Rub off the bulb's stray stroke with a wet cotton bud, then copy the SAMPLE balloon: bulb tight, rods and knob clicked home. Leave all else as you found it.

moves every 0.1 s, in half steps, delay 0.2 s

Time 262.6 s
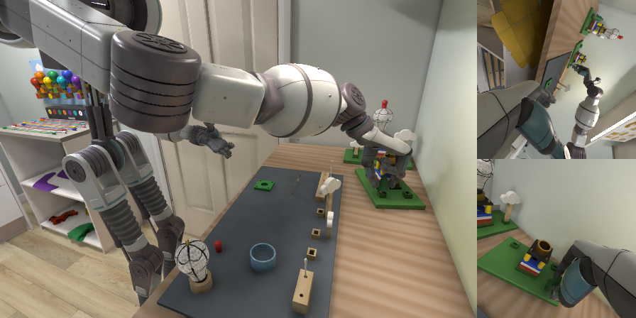C524 R594588394506600497597493477008t522538653i523578655m509556579e470509340 L476569466510438422441433545119t521514652i530370654m506370654e352552560

Rt500495500i499504500
R500498498t500494500i499507500m500501504
R500486500m500498509
R500474500i500503500m500498509
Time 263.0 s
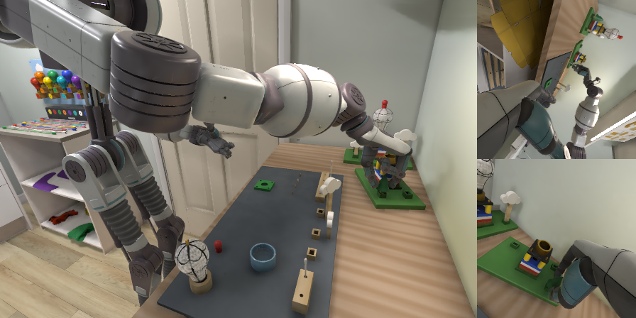C524 R594588394506600497597493477013t522535653i523581655m509556579e470509340 L476568466510438422441434545119t521514652i530370654m506370654e352552560

R500470500m500499508
R500478500m499500505
R500488500
Rm500500502
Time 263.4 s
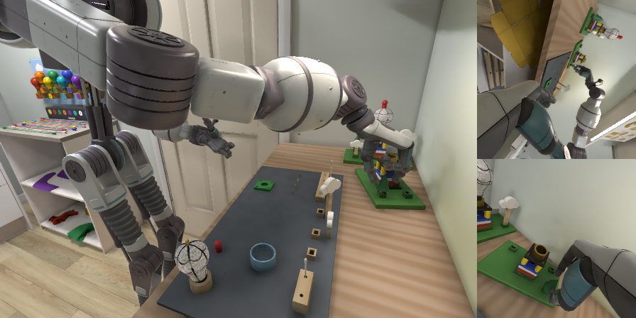C524 R594583394506600497597493477017t522532653i523585655m509554590e469507339 L476568466510438422441434546119t521514652i530370654m506370654e352553560

hold
hold
hold
R492482497498502500500i500498500e499484490
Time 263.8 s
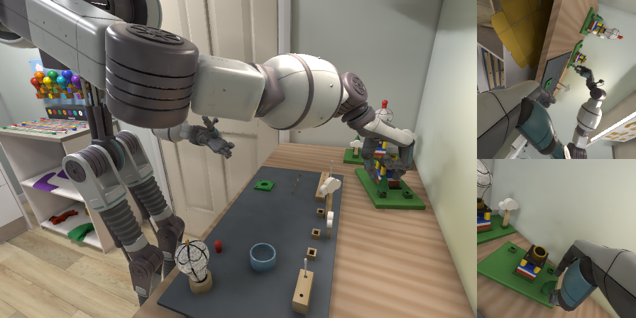C524 R594582394506600497597493477017t522531653i523585655m509554592e470507338 L476569466510438422441434545119t521514652i530370654m506370654e352552560

R483464490498502502500t500503501i500496500
R462452471495504503500t500502500i500497499
R438460453495506505500t500499500i500499500
R425460443495508505500t500501500i500499500
